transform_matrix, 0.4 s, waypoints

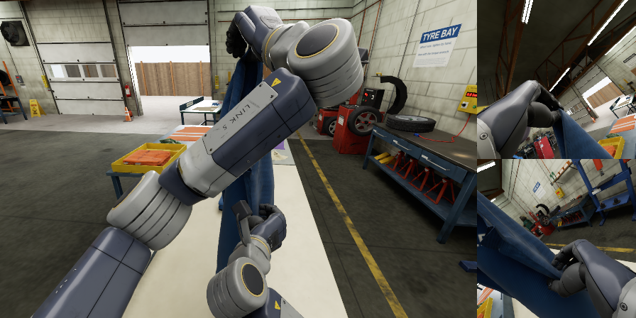R 556 6 413, 89 38 -25, 39 -92 1, 24, tips 15 25 124, 21 65 125, 4 64 125, -13 64 121, -28 64 109. L 597 35 771, 82 44 -37, -33 -18 -93, 0, tips 15 -43 124, 21 -53 126, 3 -49 125, -12 -47 122, -28 -49 110. Base. Head 6 23. Camera 127 9 738, 92 9 -39, 10 -100 0
right matrix: 0.228 0.392 0.891 0.556 0.105 -0.920 0.378 0.006 0.968 0.008 -0.251 0.413; gripper: 0.024; thumb: 0.015 0.025 0.124; index: 0.021 0.065 0.125; middle: 0.004 0.064 0.125; ring: -0.013 0.064 0.121; little: -0.028 0.064 0.109
left matrix: 0.471 -0.330 0.818 0.597 -0.882 -0.177 0.437 0.035 0.001 -0.927 -0.374 0.771; gripper: 0.000; thumb: 0.015 -0.043 0.124; index: 0.021 -0.053 0.126; middle: 0.003 -0.049 0.125; ring: -0.012 -0.047 0.122; little: -0.028 -0.049 0.110
base: 0.000 0.000 0.000
head: 0.099 0.400

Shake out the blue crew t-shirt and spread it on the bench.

right matrix: 0.228 0.392 0.891 0.556 0.105 -0.920 0.378 0.007 0.968 0.008 -0.251 0.413; gripper: 0.012; thumb: 0.015 0.032 0.124; index: 0.021 0.059 0.125; middle: 0.004 0.056 0.125; ring: -0.013 0.056 0.121; little: -0.028 0.057 0.109
left matrix: 0.466 -0.335 0.819 0.597 -0.885 -0.176 0.432 0.034 0.000 -0.925 -0.379 0.771; thumb: 0.020 -0.080 0.102; index: 0.019 -0.028 0.114; middle: 0.005 -0.038 0.119; ring: -0.012 -0.048 0.122
